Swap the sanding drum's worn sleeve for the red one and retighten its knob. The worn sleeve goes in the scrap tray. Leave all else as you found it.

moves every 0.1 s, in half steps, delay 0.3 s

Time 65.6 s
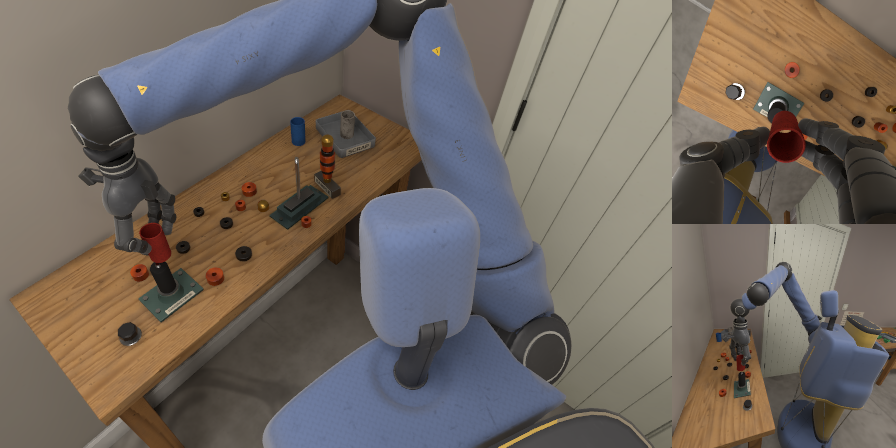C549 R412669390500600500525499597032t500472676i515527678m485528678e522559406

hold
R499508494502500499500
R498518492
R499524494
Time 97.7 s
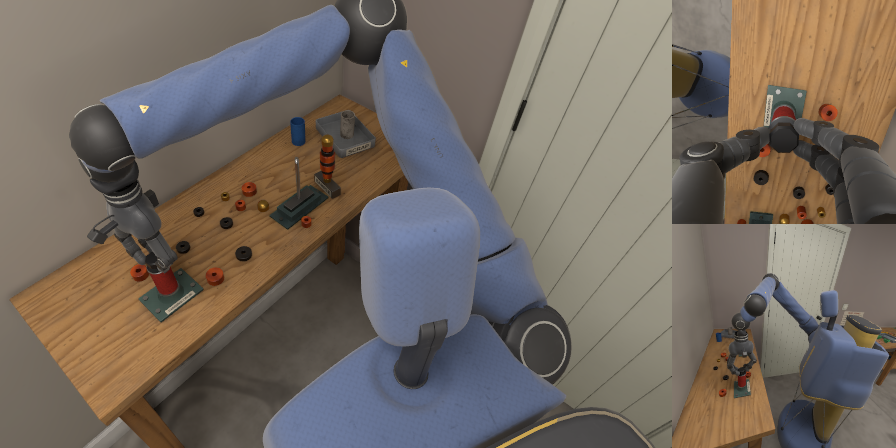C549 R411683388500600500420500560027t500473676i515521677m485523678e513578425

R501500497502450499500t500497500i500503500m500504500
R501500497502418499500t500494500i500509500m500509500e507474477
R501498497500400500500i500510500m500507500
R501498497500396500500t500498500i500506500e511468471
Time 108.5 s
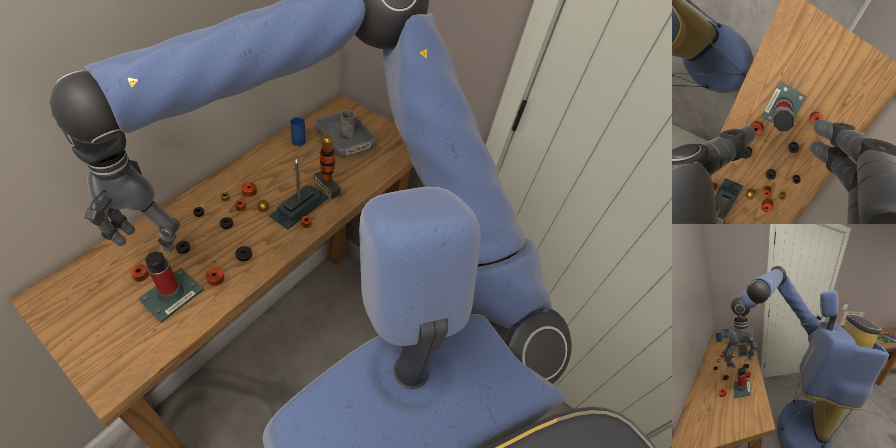C549 R410667388500600500404500528070t500453676i515546678m485546678e518566414

done
